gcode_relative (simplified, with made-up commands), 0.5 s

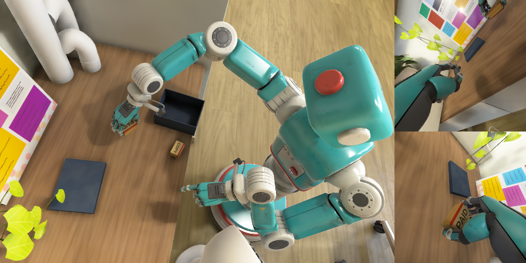R 466 -294 77, 0 0 -100, 97 25 0, 40, tips 10 6 82, 14 56 83, 3 57 83, -9 52 80, -18 51 72. L 390 -36 106, 28 -13 -95, -86 41 -31, 0, tips 22 -52 62, 19 -73 80, 4 -26 42, -6 -25 39, -15 -25 36. Camera 537 60 725, -33 -35 -88, -87 48 13

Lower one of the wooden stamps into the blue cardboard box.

T1 G91 G1 X-95.9 Y1.6 Z7.6 A-0.1 B0.0 C-16.8 S25.1
